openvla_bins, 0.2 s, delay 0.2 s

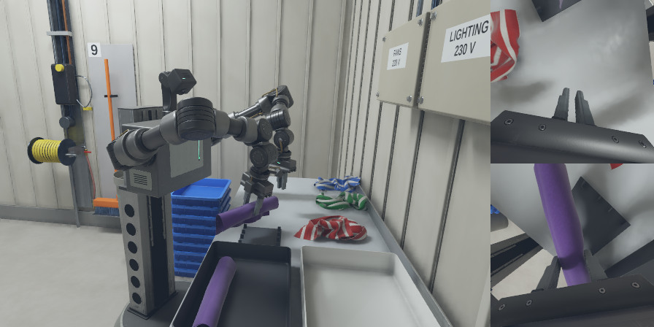R 21 157 1110, -20 89 42, 67 43 -60, 44. L 157 97 1350, -2 97 25, -70 -19 69, 13. Base. Camera 558, 1 -97 -25

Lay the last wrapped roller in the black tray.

128 128 128 128 128 128 89 128 128 128 128 128 128 29 128 128 131
